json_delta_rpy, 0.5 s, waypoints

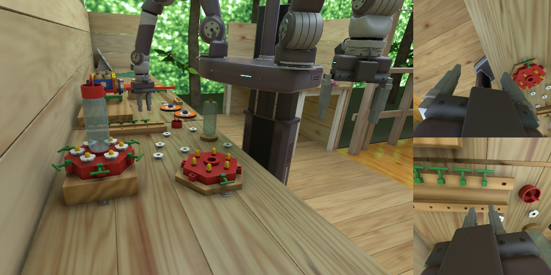R 269 -402 106, 2 9 -100, -99 17 0, 30. L 236 423 267, 1 0 -100, 57 -82 0, 94. Base. Camera 819 589 405, -64 -67 -37, -73 68 4

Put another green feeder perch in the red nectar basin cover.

{"right": {"position": {"x": -27.8, "y": -49.5, "z": -46.6}, "rotation": {"roll": -0.4, "pitch": 0.3, "yaw": -13.8}}, "left": {"position": {"x": 0.0, "y": -0.7, "z": 0.3}, "rotation": {"roll": 0.1, "pitch": 0.0, "yaw": 0.0}}, "base": {"forward": -0.2, "left": 0.1, "turn_left": 0.0}}
